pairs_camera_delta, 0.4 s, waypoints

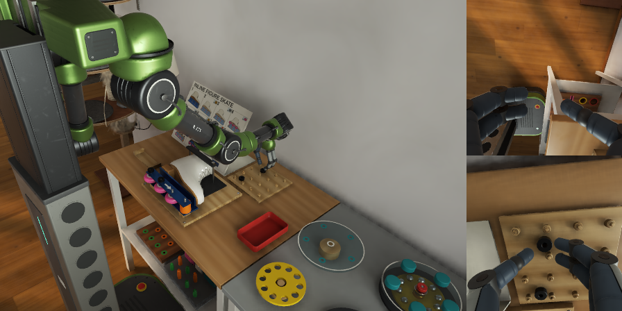R 132 36 1568, -3 83 55, 66 44 -62, 28, tips 0 -23 145, 12 22 147, -12 22 147. L -714 -101 1678, -3 83 56, 75 -35 56, 38, tips 0 28 129, 12 -27 131, -12 -27 130. Base. Camera 960, 3 -83 -56

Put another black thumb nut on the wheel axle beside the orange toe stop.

R: position x=-3 y=+23 z=+15 rotation rx=+0.4 ry=-0.3 rz=-0.5 thumb thumb_x=+0 thumb_y=+0 thumb_z=+0 index index_x=+0 index_y=+0 index_z=+0 middle middle_x=+0 middle_y=-1 middle_z=+0 | L: position x=+0 y=+0 z=+0 thumb thumb_x=+0 thumb_y=-1 thumb_z=+0 index index_x=+0 index_y=+0 index_z=+0 middle middle_x=+0 middle_y=+0 middle_z=+0 | base forward=+0 left=+0 turn_left=+0.0
